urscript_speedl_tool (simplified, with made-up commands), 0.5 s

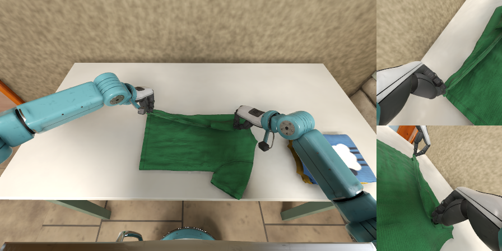R 185 531 380, -15 97 21, -55 -26 79, 0, tips 11 39 125, 21 46 124, 1 50 126. L -155 509 439, 0 100 2, -37 2 -93, 0, tips 15 -44 124, 21 -52 125, 6 -48 125. Base. Head 0 54. Camera 1361, 0 81 58, 100 0 0

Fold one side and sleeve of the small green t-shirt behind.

right: speedl(in_tool([0.000, 0.000, 0.000, 0.00, 0.00, 0.00]), a=5)
right: rq_move(255)
right: set_thumb([0.000, 0.000, 0.000])
right: set_index([0.000, 0.000, 0.000])
right: set_middle([0.000, 0.000, 0.000])
left: speedl(in_tool([0.022, 0.054, 0.034, 0.07, 0.01, 0.49]), a=5)
left: rq_move(255)
left: set_thumb([0.000, 0.000, 0.000])
left: set_index([0.000, 0.000, 0.000])
left: set_middle([0.000, 0.000, 0.000])
set_base([0.000, 0.000, 0.000])
set_head([0.00, 0.00])
